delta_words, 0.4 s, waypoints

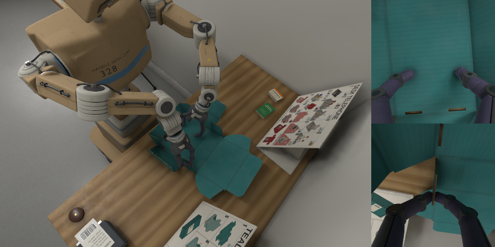R 86 841 261, 38 84 -39, 60 10 79, 0, tips 0 -7 145, 0 7 146. L 98 897 439, -23 94 -27, -76 0 65, 65, tips 0 44 145, 0 -38 145. Base. Camera 1755, 7 88 47, 100 -8 0

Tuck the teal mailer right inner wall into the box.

R left 31 away 22 tipaway 0 open 1t500521488i500469480 L right 1 down 9 away 3 tipaway 1 ccw 1 open 8t500501501i500494502 B500500500
